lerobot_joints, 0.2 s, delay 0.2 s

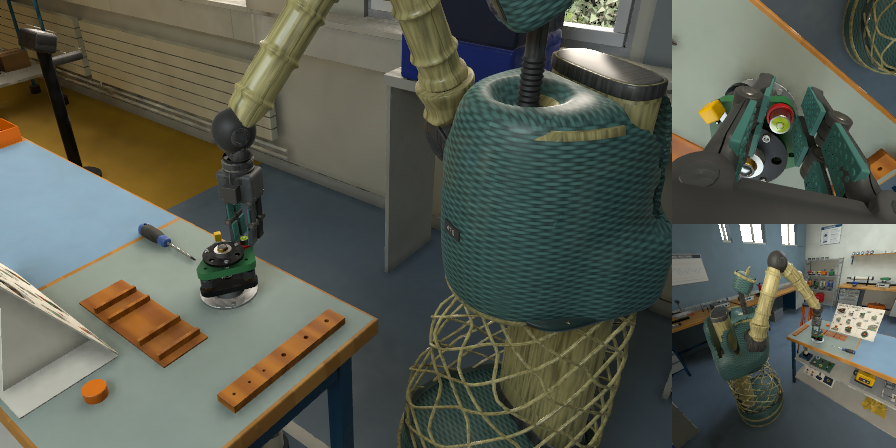R joints 160 -3 7 121 1 -39 137, 611 -150 114, 0 0 -100, -76 65 0, 29. Torso joints 510. Base. Camera 791 950 805, -28 -80 -53, -94 35 -3
{"j1.pos": 160.3, "j2.pos": -3.2, "j3.pos": 6.6, "j4.pos": 120.6, "j5.pos": 1.3, "j6.pos": -39.3, "j7.pos": 137.0, "grip.pos": 26, "t1.pos": 509.6, "forward.pos": 0.0, "left.pos": 0.0, "turn_left.pos": 0.0}

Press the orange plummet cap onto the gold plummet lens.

{"j1.pos": 163.4, "j2.pos": -2.0, "j3.pos": 8.8, "j4.pos": 116.2, "j5.pos": -0.7, "j6.pos": -47.0, "j7.pos": 133.4, "grip.pos": 64, "t1.pos": 509.9, "forward.pos": 0.1, "left.pos": 0.0, "turn_left.pos": 0.0}
